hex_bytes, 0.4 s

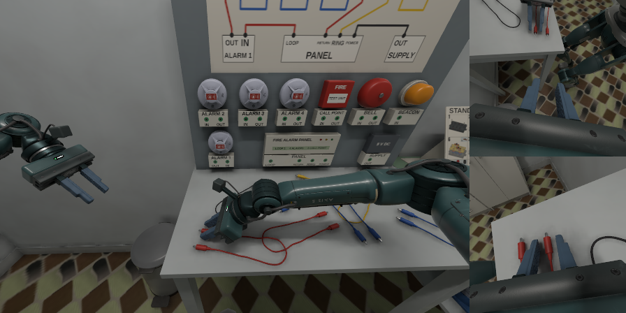R -76 411 283, -70 71 9, 14 1 99, 28. L -345 286 296, 67 71 -22, -31 0 -95, 28. Base. Head -2 31. Camera 426, 0 52 85, 100 0 0

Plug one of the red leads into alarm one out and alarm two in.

7FD8057FC80680380CFF8800800800800800800BFC804803800800800
